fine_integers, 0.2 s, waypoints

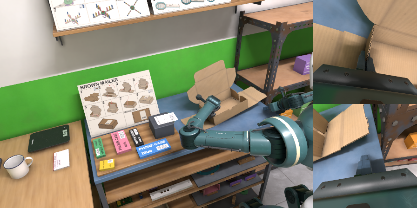R 498 -102 804, 75 14 -64, 15 -99 -5, 0. L 568 248 799, 58 -10 -81, 14 -97 22, 2. Base. Camera -456 748 1630, 82 -17 -54, -26 -96 -8
49828,-10198,80411,-27503,-1715,-12745,0,56842,24783,79895,28191,2977,8862,236,0,0,0

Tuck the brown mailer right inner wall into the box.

52248,-9619,80361,-27539,-1592,-12764,31,56789,24848,79700,28214,3069,8737,7,-5,-1,1
